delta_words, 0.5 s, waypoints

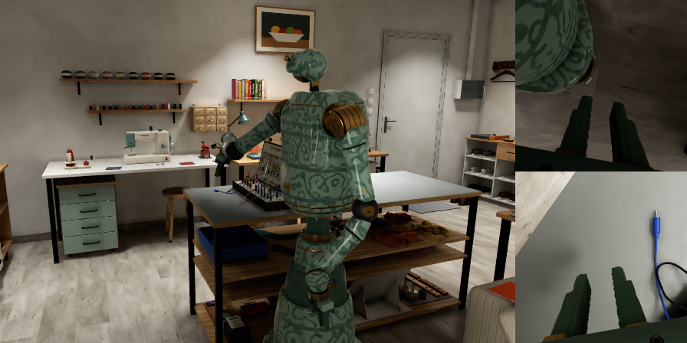R -219 470 2233, -32 94 11, 32 -1 95, 23. L 253 850 1349, 18 98 7, 36 0 -93, 20. Base. Camera 1404, 0 20 98, 100 -1 0

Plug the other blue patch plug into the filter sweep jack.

R left 10 down 14 away 35 tipaway 14 cw 23 tipleft 22 L right 0 B500500500
